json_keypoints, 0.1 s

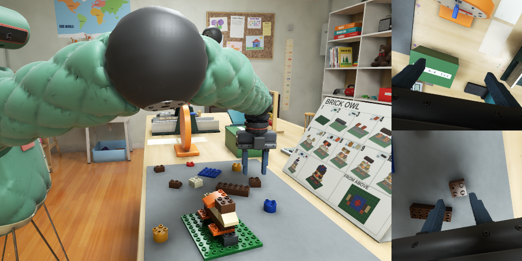R 810 -205 63, -1 -1 -100, 97 -25 -1, 45. L 825 253 293, 0 0 -100, 0 100 0, 110. Camera 446 -894 358, 25 94 -22, 97 -26 -1
{"right": {"points": [811.2, -204.4, 182.5, 778.7, -197.2, 62.7, 842.0, -213.4, 62.4]}, "left": {"points": [825.0, 252.8, 413.3, 824.7, 317.9, 293.4, 824.7, 187.9, 293.3]}}

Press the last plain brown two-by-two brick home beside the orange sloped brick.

{"right": {"points": [818.4, -196.2, 179.1, 786.7, -187.5, 59.1, 849.8, -204.9, 59.1]}, "left": {"points": [823.9, 252.8, 414.2, 823.7, 317.8, 294.2, 823.7, 187.8, 294.2]}}
